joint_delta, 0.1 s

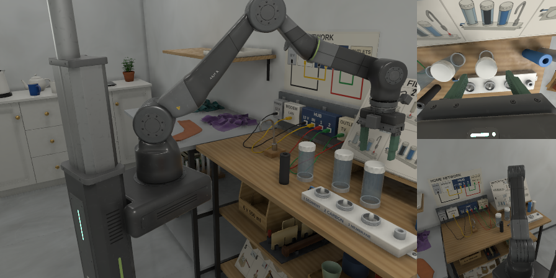R joints 45 54 55 0 71 -28, 476 -501 976, 0 0 -100, -29 -96 0, 80. Torso joints 495. Base. Camera -503 -806 1344, 66 68 -33, 71 -71 -3

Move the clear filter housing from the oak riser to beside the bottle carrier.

R500510505500485500500 B500500500
